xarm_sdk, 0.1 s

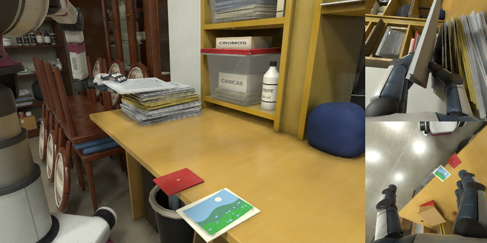R 452 -188 465, 0 0 -100, 0 100 0, 126, tips 0 -75 145, 23 74 147, 0 74 147, -23 74 147. L 112 624 173, 99 -11 6, 6 0 -100, 0, tips 0 11 144, 23 -6 146, 0 -7 146, -23 -8 146. Camera 631 -498 362, -18 93 -32, 98 18 -2
right.set_servo_cartesian([451.8, -187.8, 465.1, 179.9, 0.0, 179.9])
right.set_gripper_position(850)
right.move_thumb(0.0, -75.3, 145.1)
right.move_index(23.0, 73.7, 146.7)
right.move_middle(0.0, 73.6, 146.7)
right.move_ring(-23.0, 73.6, 146.7)
left.set_servo_cartesian([112.2, 623.6, 172.5, -86.6, 0.3, -96.1])
left.set_gripper_position(0)
left.move_thumb(0.0, 10.9, 144.1)
left.move_index(23.0, -6.5, 145.7)
left.move_middle(0.0, -6.8, 146.4)
left.move_ring(-23.0, -7.5, 146.3)

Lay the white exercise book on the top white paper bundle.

right.set_servo_cartesian([452.3, -187.9, 464.3, 179.9, 0.0, 179.9])
left.set_servo_cartesian([112.1, 623.6, 149.2, -88.7, 0.3, -96.1])
left.move_thumb(0.0, -11.2, 132.1)
left.move_index(23.0, 5.9, 140.0)
left.move_middle(0.0, 8.1, 139.4)
left.move_ring(-23.0, 3.5, 141.3)
